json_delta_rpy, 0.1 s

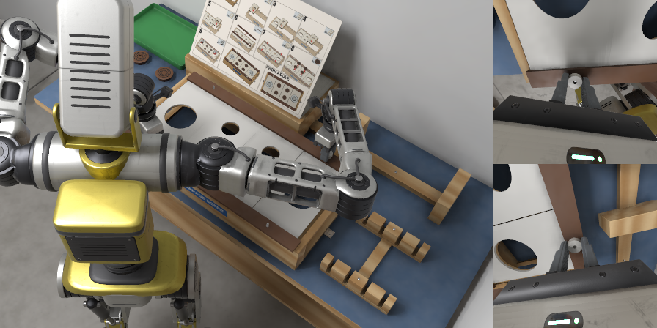R 262 -519 975, 0 0 -100, 78 -62 0, 25. L 289 -33 975, 0 0 -100, -81 -58 0, 25. Base. Camera -663 -250 2208, 58 -3 -81, -1 -100 3

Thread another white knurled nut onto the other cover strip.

{"right": {"position": {"x": -0.2, "y": -0.4, "z": -0.1}, "rotation": {"roll": 0.0, "pitch": 0.0, "yaw": -11.5}, "grip": 0.08}, "left": {"rotation": {"roll": 0.0, "pitch": 0.0, "yaw": -11.6}, "grip": 0.09}}
